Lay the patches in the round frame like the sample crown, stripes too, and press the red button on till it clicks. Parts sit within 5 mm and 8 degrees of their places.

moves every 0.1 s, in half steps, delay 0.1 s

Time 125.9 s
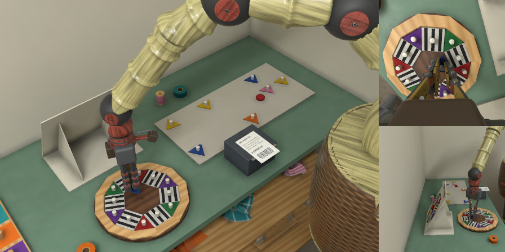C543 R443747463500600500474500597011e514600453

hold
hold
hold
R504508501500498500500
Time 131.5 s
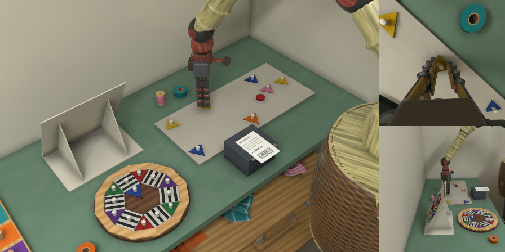C543 R496753562500600500514500599023e543604511

hold
hold
hold
hold
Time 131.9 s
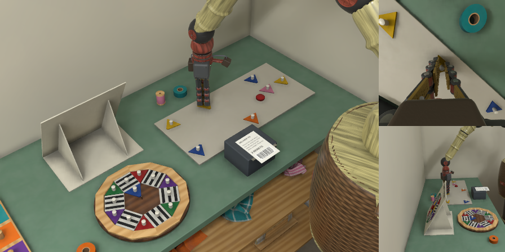C543 R497753562500600500514500599011e543604511

hold
R501484498500500500504
R501472496
R495458487502496499500
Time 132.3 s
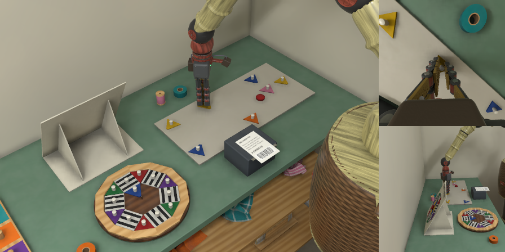C543 R497752562500600500514500599011e544602510

R488454470500492500500
R470456442500484500500
R456466412500476500500
R442480389500468500500
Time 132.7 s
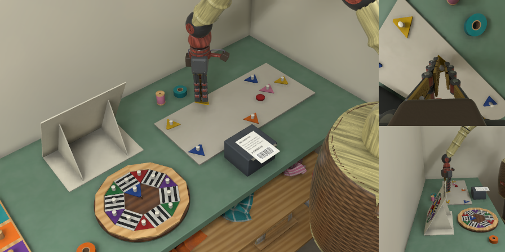C543 R492743553500600500505500600011e542594502

R436490376500466500500
R435496370498464499500
R435496372498464501500
R436498374498462501500
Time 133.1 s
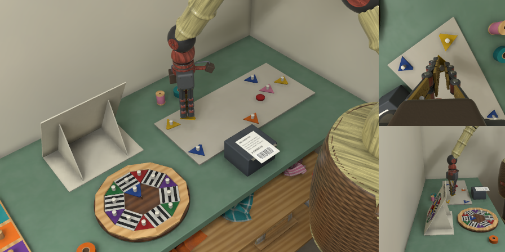C543 R479742528501600501480499598011e533591488

R436498374498464501500
R438496374498464501500
R438496374498464501500
R436498374498462501500
